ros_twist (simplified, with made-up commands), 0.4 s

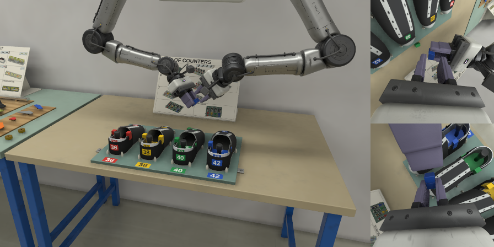R 87 -13 168, 29 65 -70, 91 -42 0, 17. L 112 31 210, -30 -64 -71, -30 -64 71, 27. Base. Camera 1134 217 538, -89 -22 -39, -24 97 2

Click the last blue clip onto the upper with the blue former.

right_twist: {linear: {x: 0.000, y: 0.000, z: 0.000}, angular: {x: 0.00, y: 0.00, z: 0.00}}
right_gripper: {position: 0.000}
left_twist: {linear: {x: -0.014, y: -0.024, z: -0.035}, angular: {x: -0.02, y: 0.01, z: 0.02}}
left_gripper: {position: 0.027}
cmd_vel: {linear: {x: 0.000, y: 0.000}, angular: {z: 0.000}}
